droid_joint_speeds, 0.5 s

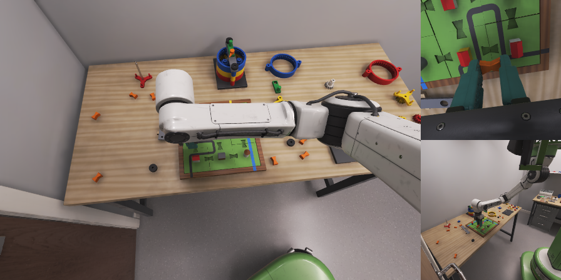R joints -133 -47 80 112 47 -102 0, 747 81 86, -3 -7 -100, -91 41 0, 25. Torso joints 548. Base. Head -30 65. Camera 495 165 647, 37 -21 -91, -50 -87 0

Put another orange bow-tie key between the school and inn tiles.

[0.05, 0.07, -0.14, -0.18, -0.14, 0.21, -0.09, 0.82, 0.000, 0.000, 0.000, 0.000, 0.00, 0.00]
